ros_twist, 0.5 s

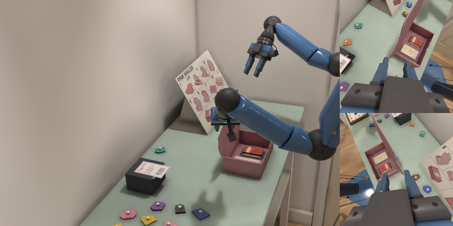R 620 -33 310, 0 65 -76, 100 0 0, 39. L 488 328 253, 42 -49 -77, -77 -64 -1, 38. Base. Camera -286 1346 964, 64 -62 -45, -72 -69 -6

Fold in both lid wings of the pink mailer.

right_twist: {linear: {x: 0.001, y: 0.000, z: 0.000}, angular: {x: 0.00, y: 0.00, z: 0.00}}
right_gripper: {position: 0.039}
left_twist: {linear: {x: 0.000, y: 0.001, z: 0.000}, angular: {x: 0.00, y: 0.00, z: 0.00}}
left_gripper: {position: 0.038}
cmd_vel: {linear: {x: -0.001, y: 0.001}, angular: {z: -0.011}}
